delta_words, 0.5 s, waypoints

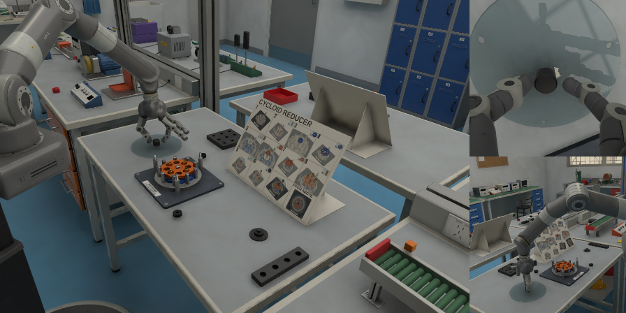R -319 683 1383, 3 100 1, 100 -3 2, 38, tips 0 -32 176, 30 124 157, 0 30 178, -30 124 157. Base. Camera 722, 1 48 87, 100 -2 0

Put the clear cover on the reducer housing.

R down 6 tipaway 0 close 7t500504500i500500500m500497500r500499501 B500500500
